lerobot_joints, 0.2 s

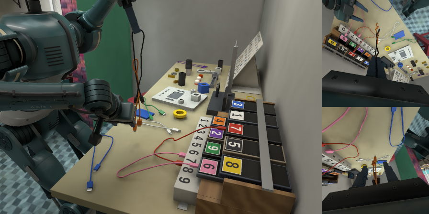R joints 97 61 -104 103 132 -60 108, 437 -166 141, -8 69 -72, -99 -14 -3, 45. L joints 132 -3 -94 68 -67 103 -80, 436 -51 397, 28 15 -95, -50 87 -1, 2. Torso joints 348. Base. Camera 735 -716 503, -28 85 -45, 95 32 1
{"right_j1.pos": 96.6, "right_j2.pos": 60.9, "right_j3.pos": -104.3, "right_j4.pos": 102.7, "right_j5.pos": 132.4, "right_j6.pos": -59.6, "right_j7.pos": 107.6, "right_grip.pos": 41, "left_j1.pos": 132.0, "left_j2.pos": -2.7, "left_j3.pos": -93.6, "left_j4.pos": 68.3, "left_j5.pos": -67.2, "left_j6.pos": 103.4, "left_j7.pos": -80.4, "left_grip.pos": 2, "t1.pos": 348.5, "forward.pos": 0.0, "left.pos": 0.0, "turn_left.pos": 0.0}

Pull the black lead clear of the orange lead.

{"right_j1.pos": 93.5, "right_j2.pos": 62.4, "right_j3.pos": -103.0, "right_j4.pos": 104.4, "right_j5.pos": 136.4, "right_j6.pos": -54.9, "right_j7.pos": 108.0, "right_grip.pos": 41, "left_j1.pos": 132.8, "left_j2.pos": -3.5, "left_j3.pos": -93.7, "left_j4.pos": 66.8, "left_j5.pos": -67.5, "left_j6.pos": 104.4, "left_j7.pos": -81.0, "left_grip.pos": 0, "t1.pos": 348.5, "forward.pos": 0.1, "left.pos": 0.0, "turn_left.pos": 0.0}
